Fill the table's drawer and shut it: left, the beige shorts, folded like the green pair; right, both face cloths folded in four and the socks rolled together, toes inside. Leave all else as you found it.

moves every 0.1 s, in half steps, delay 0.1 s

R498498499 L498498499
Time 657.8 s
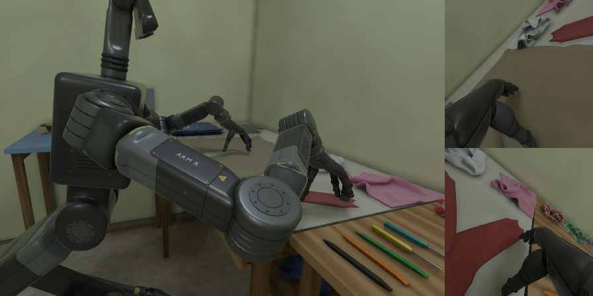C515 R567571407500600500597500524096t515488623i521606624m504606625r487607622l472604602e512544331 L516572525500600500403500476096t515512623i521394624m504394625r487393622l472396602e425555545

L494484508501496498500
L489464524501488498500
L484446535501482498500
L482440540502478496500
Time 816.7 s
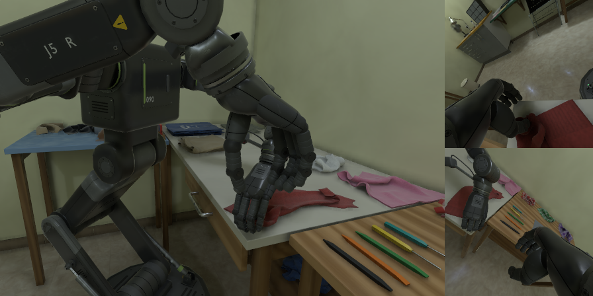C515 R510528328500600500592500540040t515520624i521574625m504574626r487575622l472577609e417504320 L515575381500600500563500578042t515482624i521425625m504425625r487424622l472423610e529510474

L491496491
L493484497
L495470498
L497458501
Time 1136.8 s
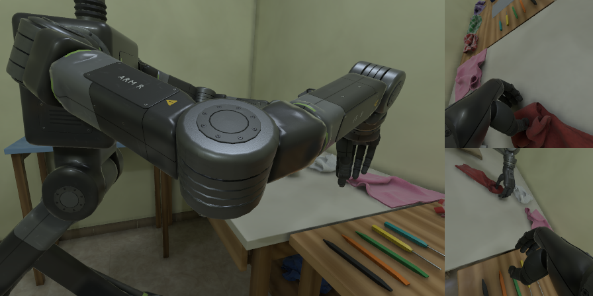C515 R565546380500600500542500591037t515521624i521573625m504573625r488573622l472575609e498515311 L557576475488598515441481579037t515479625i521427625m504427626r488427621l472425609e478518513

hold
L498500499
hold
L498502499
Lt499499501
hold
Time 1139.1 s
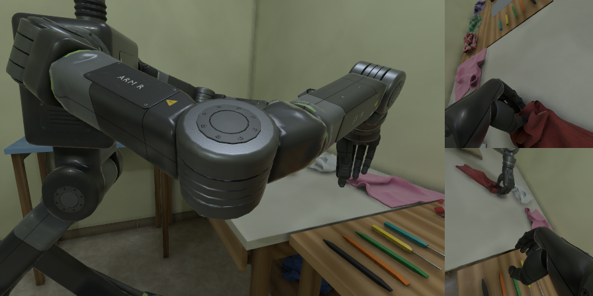C515 R565546380500600500542500591037t515521624i521573625m504573625r488573622l472575609e498516311 L557576476488598515441481579008t515472625i521448625m504450626r488448622l472447609e477518513

L493502506t500492498i499502499
L492502507t502479494i499508496m501506497
L492502507t503469488i498513493m501509495
L493502506t504467486i498516492m502510494
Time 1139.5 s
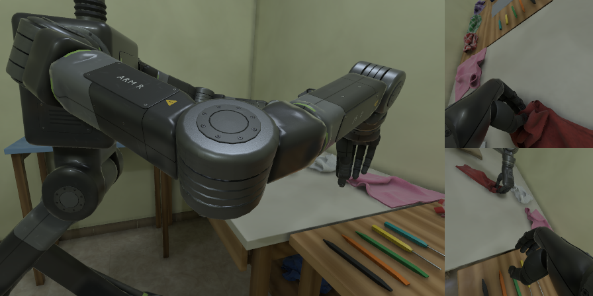C515 R565546380500600500542500591037t515521624i521573625m504573625r488573622l472575609e498516311 L556576477488598515441481579003t515469624i521451625m503452626r487453622l473451609e476518514

L493502506
Lm501511494
hold
Lt503470486i497518492
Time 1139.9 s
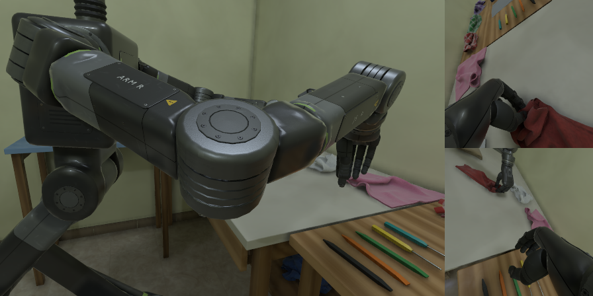C515 R565546380500600500542500591037t515521624i521573625m504573625r488573622l472575609e498516311 L555576478489598515441481579000t516465624i522450625m507451626r487453622l473451609e475518515

Lt503469486
Li497519491
hold
Lt503469486
Li497519491
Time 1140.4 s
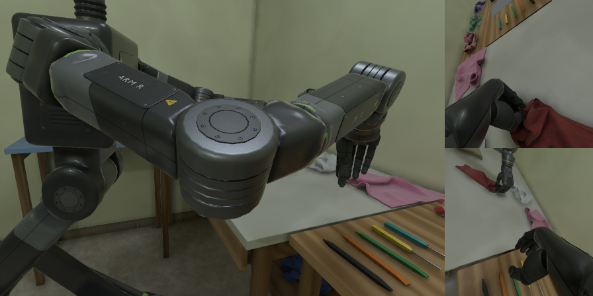C515 R565546380500600500542500591037t515521624i521573625m504573625r488573622l472575609e498516311 L555576478488598515441481579000t515464624i522450626m503452626r487453622l473451609e475518515

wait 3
L497492503496500498500
L494484504492498494500t504468486
L493478506490498493500
L490472507489496491500i497520491
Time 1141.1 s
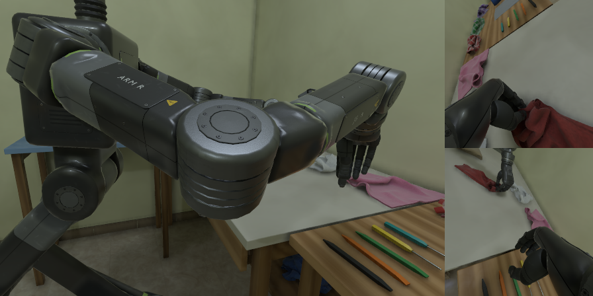C515 R566546380500600500542500591037t515521624i521573625m504573625r488573622l472575609e498516311 L555574478491599512440485579000t516463624i522449626m503452626r487453622l473451609e474518516

L491470505485494489500
L488470508481490485500i497521490
L485466509480488482500t504469485
L482466510481488485500i498521490
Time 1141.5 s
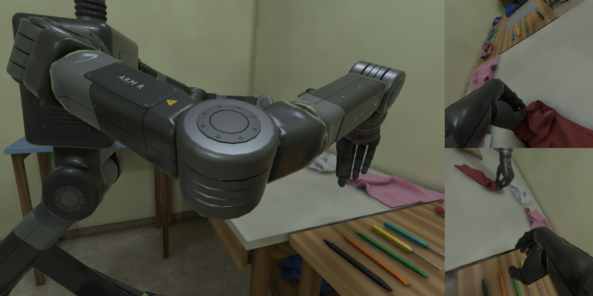C515 R565546380500600500542500591037t515521624i521573625m504573625r488573622l472575609e498515311 L553568480500600501435499576000t515463624i521449626m503453625r488453622l473451609e468519522

L488476508487492490500
hold
hold
hold
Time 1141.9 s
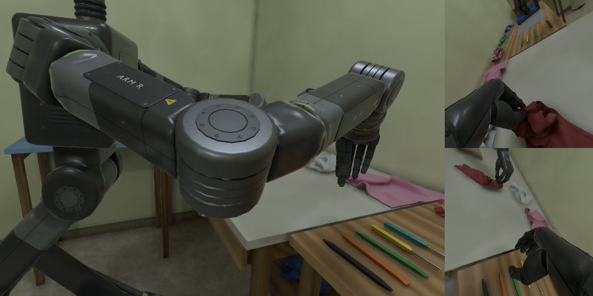C515 R565546380500600500542500591037t515521624i521573625m504573625r488573622l472575609e498516311 L552565481506600493432509573000t515462624i521449626m503453625r488453622l473451609e461519527

hold
L493486501493496492500
L487474505487490485500
L482470510484486482500
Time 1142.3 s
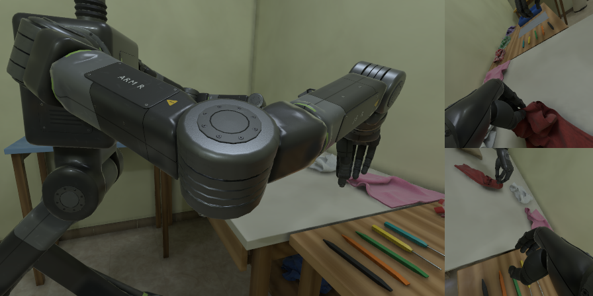C515 R566546380500600500542500591037t515521624i521573625m504573625r488573622l472575609e498516311 L551563481509599490431513571000t515462624i521449626m503453625r488453622l473451609e460520528

L481472509482486481500
L481476509482486481500
L479480508482486481500
L478484510482486481500
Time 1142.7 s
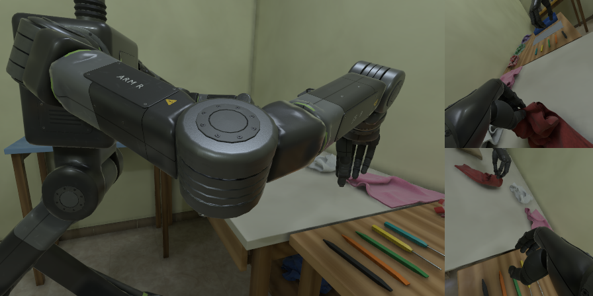C515 R565546380500600500542500591037t515521624i521573625m504573625r488573622l472575609e498516311 L548558482524595481427531561000t515462624i521449626m503453625r488453622l473451609e449520533

L477490512483484479500
L477494512484484477500
L474498510485482476500
L471500511487480476500
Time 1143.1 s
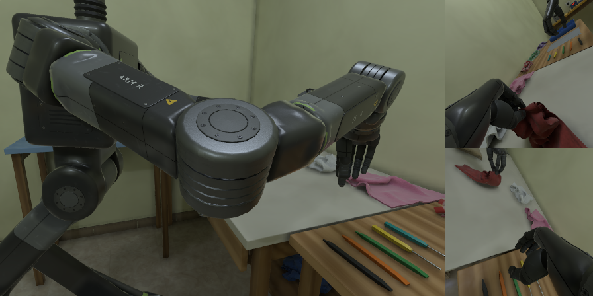C515 R565546380500600500542500591037t515521624i521573625m504573625r488573622l472575609e498516311 L544556484541587473427549548000t515462624i521449626m503453625r488453622l473451609e438520537

L470498513485482476500e451482515
L468498512486482474500e458480514
L469500515487482476500e466480511
L479500508491488485500e480488506
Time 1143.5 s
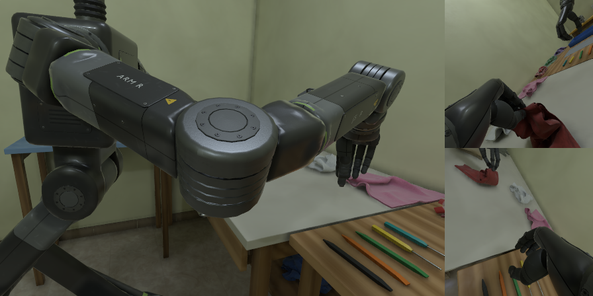C515 R565546380500600500542500591037t515521624i521573625m504573625r488573622l472575609e498515311 L539556487559576472432565533000t515462624i521449626m503453625r488453622l473451609e427516541

hold
hold
hold
L498498499
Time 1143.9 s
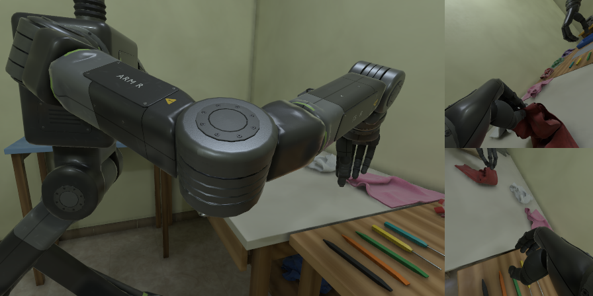C515 R565546380500600500542500591037t515521624i521573625m504573625r488573622l472575609e498515311 L537556488563572472434569529000t515462624i521449626m503453625r488453622l473451609e425515541

hold
hold
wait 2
L489502504500496496500
L481508509497492492500
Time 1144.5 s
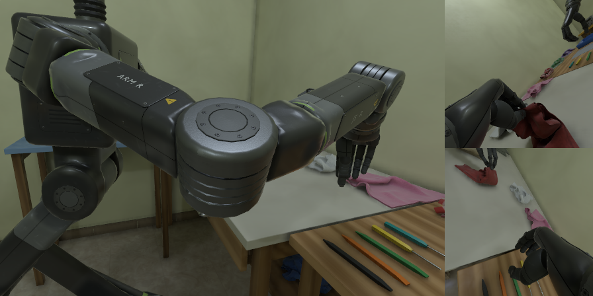C515 R565546380500600500542500591037t515521624i521573625m504573625r488573622l472575609e498515311 L537556488563572472434569529000t515462624i521449626m503453625r488453622l473451609e425515541

L475512511496490489500
L476510509496492489500
L479512508498492490500
L479512508497492492500
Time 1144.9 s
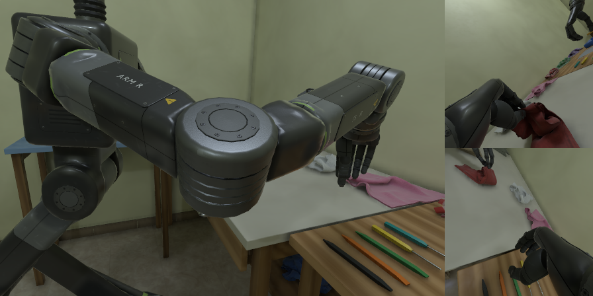C515 R565546380500600500542500591037t515521624i521573625m504573625r488573622l472575609e498515311 L534558490569567475437574523000t515462624i521449626m503453625r488453622l473451609e422514542

L481514507498494495500
L484512506499496497500
L484514506500496500500
L486514507500496500500
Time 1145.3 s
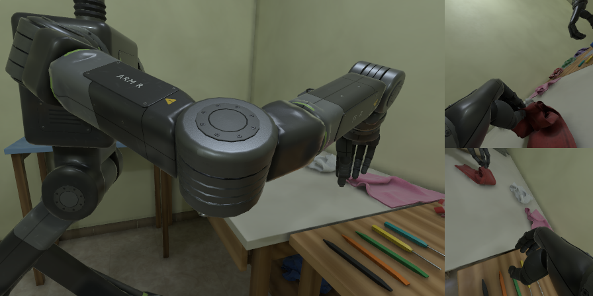C515 R565546380500600500542500591037t515521624i521573625m504573625r488573622l472575609e498515311 L530561492573564477439577519000t515462624i521449626m503453625r488453622l473451609e420514542

L487514505
L489514504500498500500
L492508503
hold
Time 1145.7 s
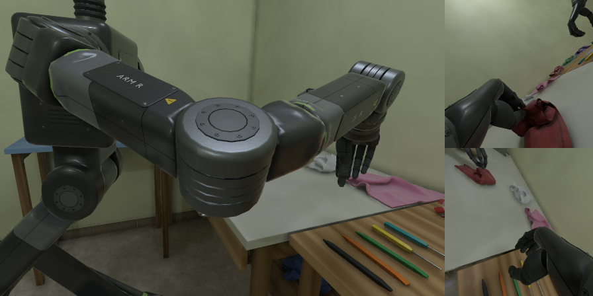C515 R565546380500600500542500591037t515521624i521573625m504573625r488573622l472575609e498515311 L528564493574564478439577518000t515462624i521449626m503453625r488453622l473451609e418514542

hold
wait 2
L493500497502498501500
L486504496501498503500
L485506495501498503500
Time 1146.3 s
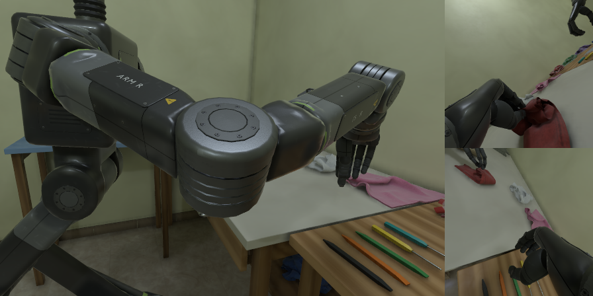C515 R565546380500600500542500591037t515521624i521573625m504573625r488573622l472575609e498515311 L527565494574564479438577518000t515462624i521449626m503453625r488453622l473451609e418514542

L486506496501498503500
L486508496501498503500
L486510496502498505500
L488512497503498508500
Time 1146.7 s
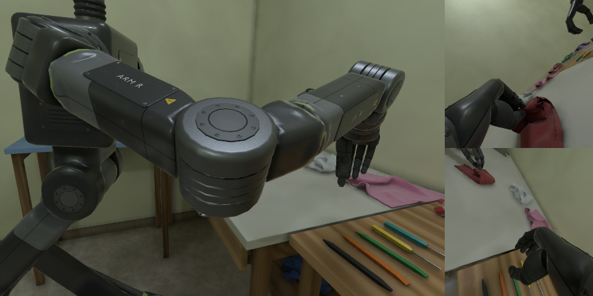C515 R565546380500600500542500591037t515521624i521573625m504573625r488573622l472575609e498515311 L524567493573566481436575518000t515462624i521449626m503453625r488453622l473451609e417514542

L490512498504500511500
L492512499505500513500
L494512499505500513500
L494508499502500510500
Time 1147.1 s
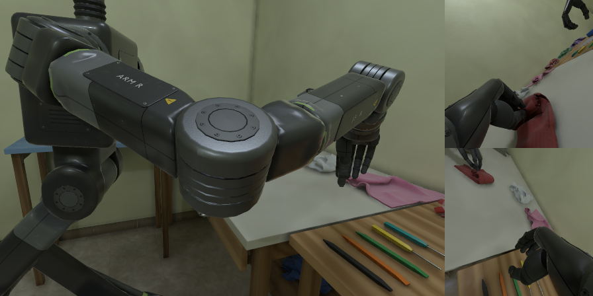C515 R565546380500600500542500591037t515521624i521573625m504573625r488573622l472575609e498515311 L522570493568572483431570519000t515462624i521449626m503453625r488453622l473451609e417513542

hold
hold
hold
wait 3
L500498500503504508500t504473487i498520491m502507496r500498500l499499500
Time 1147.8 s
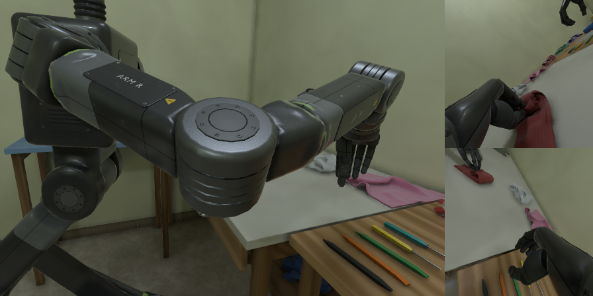C515 R565546380500600500542500591037t515521624i521573625m504573625r488573622l472575609e498515311 L521571493564575483428567519000t515462624i521449626m503453625r488453622l473451609e417512542

L500496500506508516500t502487494i499506497m501496499r499489501l499494501
L500494500506510520500t501509500i500486500m500477502r499480501l498481501
L500496500506510520500t500520501i500477500m500477500r500479500l500474500
L500494500508510521500t501524502i500478499m501482499
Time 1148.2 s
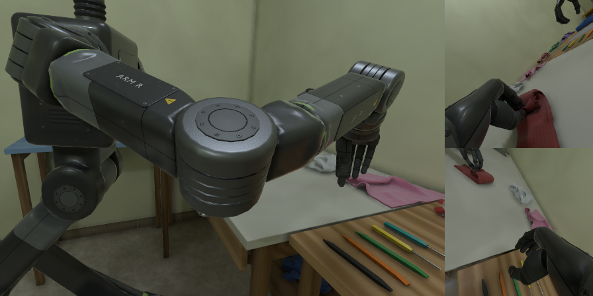C515 R565546380500600500542500591037t515521624i521573625m504573625r488573622l472575609e498515311 L521572493557581483423559525001t515461622i521446626m504445626r487443623l471443610e417509543

L500494500508510521500t500514501m501490499r501491499
L500494500506510516500t500504500i500496499r500494499l501496499
L499496502504508511500
L497496501503508508500i500501500r500498500
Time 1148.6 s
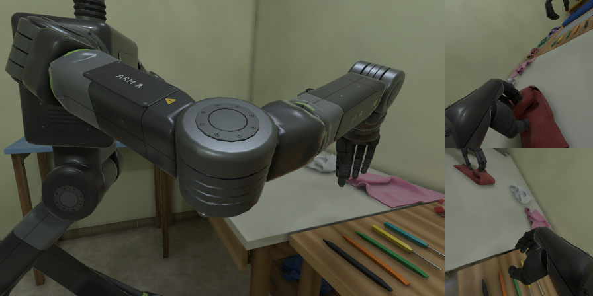C515 R565546380500600500542500591037t515521624i521573625m504573625r488573622l472575609e498515311 L521571493544588483418547533043t515482624i521424625m504425625r487426622l472423609e420504544

L499496497504508506500
L500496496504508506500
L501496498503508508500
L500494500503510508500
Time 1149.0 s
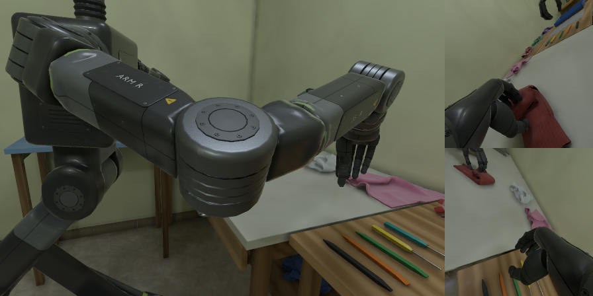C515 R565546380500600500542500591037t515521624i521573625m504573625r488573622l472575609e498515311 L521571493538591483418542539042t515482624i521425625m504425625r487424621l472422609e423500544

L499494502505510509500
L499496502507510510500
L499494502507510510500
L500494500507512510500
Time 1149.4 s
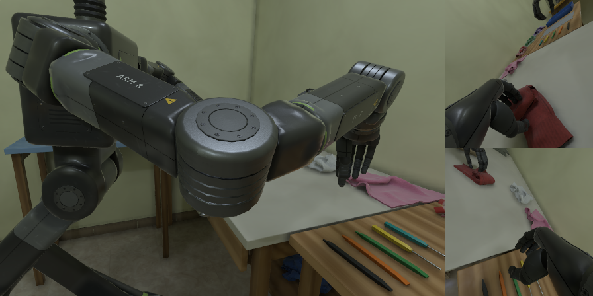C515 R565546380500600500542500591037t515521624i521573625m504573625r488573622l472575609e498515311 L521571494531593483418535546042t515482624i521425625m504425625r487424622l472422609e429493544

L500490500508516512500e532460493
L500488500510520518500e532464493
L499488502514514522500e531466490
L499486502516508523500e523476493
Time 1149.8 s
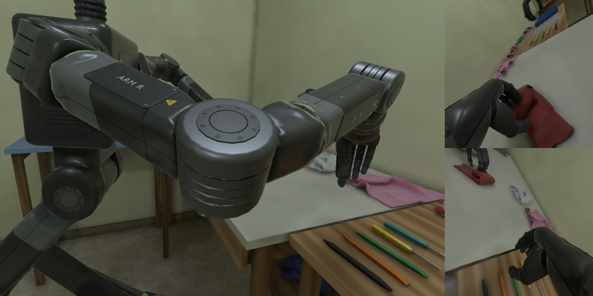C515 R565546380500600500542500591037t515521624i521573625m504573625r488573622l472575609e498516311 L520569494521597485421526556042t515482624i521425625m504425625r487424622l472422609e435485543

L500482500517504521500e521476492
L501478498517502521500e527472488
L504476495514498517500e525474489
L505478494511494514500
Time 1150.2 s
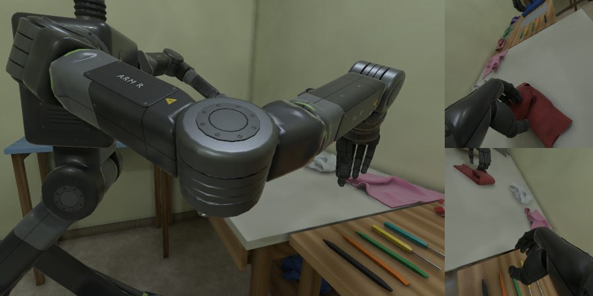C515 R565546380500600500542500591037t515521624i521573625m504573625r488573622l472575609e498515311 L520566495505600496421507561042t515482624i521425625m504425625r487424622l472422609e440480541

L508476493508492512500
L511474490508490512500e526476486
L517472486508490510500e529482485
L521470483508490510500e532486484
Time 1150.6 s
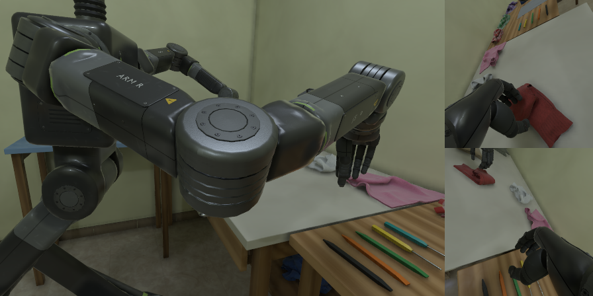C515 R565546380500600500542500591037t515521624i521573625m504573625r488573622l472575609e498515311 L522562494495600502418494557042t515482624i521425625m504425625r487424622l472422609e445474539

L524468480508490510500e534490483
L524470480508492510500e534494483
L515480487506494507500
L504490495
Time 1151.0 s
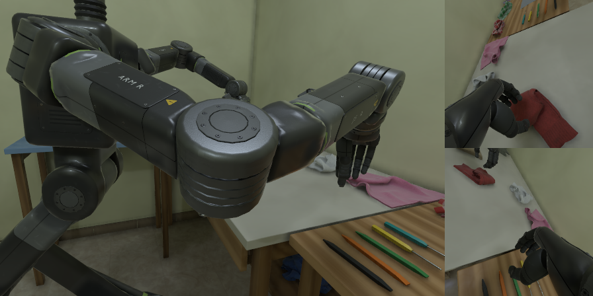C515 R565546380500600500542500591037t515521624i521573625m504573625r488573622l472575609e498516311 L526556491487599508415485551042t515482624i521425625m504425625r487424622l472422609e451472535

L498496499500500500500
hold
hold
hold
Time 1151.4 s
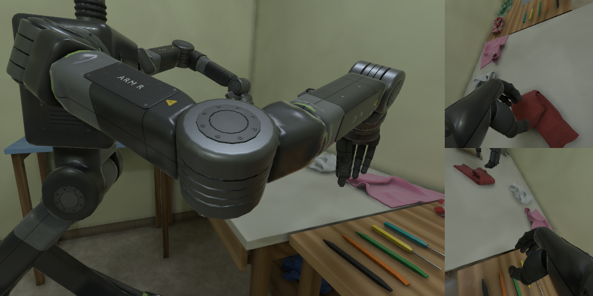C515 R565546380500600500542500591037t515521624i521573625m504573625r488573622l472575609e498516311 L527555490485599509415483550042t515482624i521425625m504425625r487424622l472422609e453471535

R502498501 L501498498 B499500500
R504498500 L504498500 B497500500
R509498500 L509498500 B495500500
R511496500 L511496500 B493500500
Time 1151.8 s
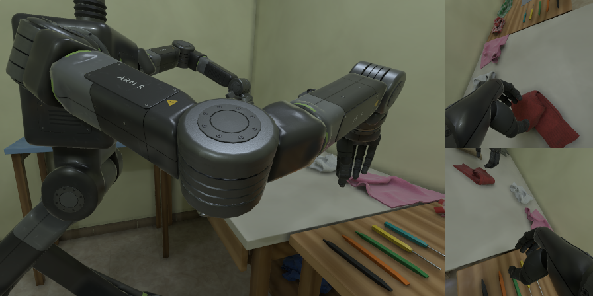C515 R566546380500600500542500591037t515521624i521573625m504573625r488573622l472575609e498516312 L528555490485599508415483550042t515482624i521425625m504425625r487424622l472422609e452472534

R515496500 L515496500 B491500500
R520498500 L519498502 B489500500
R523498502 L523498502 B487500500
R525498503 L525498503 B486500500
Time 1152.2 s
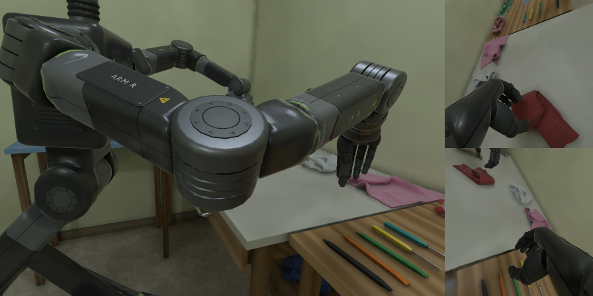C515 R566546380500600500542500591037t515521624i521573625m504573625r488573622l472575609e496515314 L527555490485599508415483550042t515482624i521425625m504425625r487424622l472422609e451472533

R527498503 L528498502 B485500500
R527498503 L530496502 B484500500
R530498502 L531498503 B484500500
R530498501 L531498503e524504485 B484500500
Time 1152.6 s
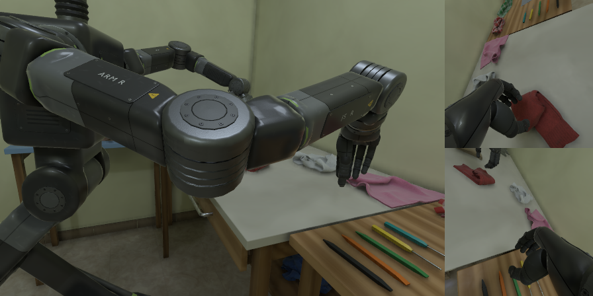C515 R565546380500600500542500591037t515521624i521573625m504573625r488573622l472575609e493514318 L527555490485599508415483550042t515482624i521425625m504425625r487424622l472422609e450473530

R531496503 L530498502e528502482 B483500500
R531498503 L530498502 B483500500
R527498503 L530496502 B484500500
R525496503 L528496502 B485500500
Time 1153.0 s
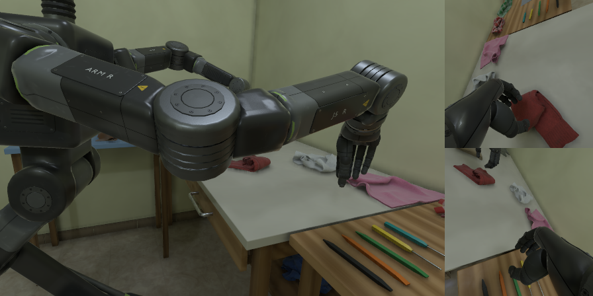C515 R565546380499600500542500591037t515521624i521573625m504573625r488573622l472575609e490511324 L527555490485599508415483550042t515482624i521425625m504425625r487424622l472422609e447474526

R526498501 L525498503 B486500500
R523498502 L523498502 B488500500
R519496502 L519498502 B490500500
R517498501 L517498501 B491500500
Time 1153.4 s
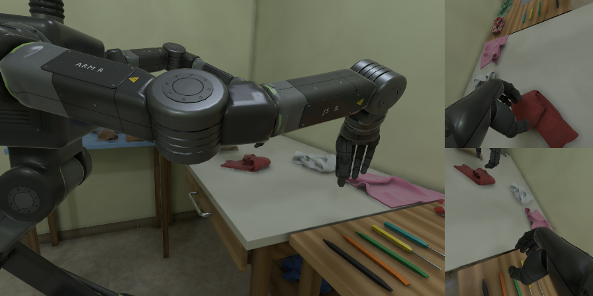C515 R565546380500600500542500591037t515521624i521573625m504573625r488573622l472575609e486508330 L527555490485599508415483550042t515482624i521425625m504425625r487424622l472422609e446476523

R513498500 L512498499 B493500500
R506496501 L507496499 B495500500
R503498499 B497500500
L500498500
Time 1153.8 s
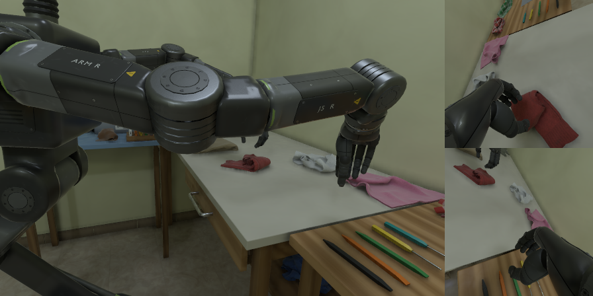C515 R565546380500600500542500591037t515521624i521573625m504573625r488573622l472575609e485506334 L527555490485599508415483550042t515482624i521425625m504425625r487424622l472422609e445477521

hold
hold
hold
hold
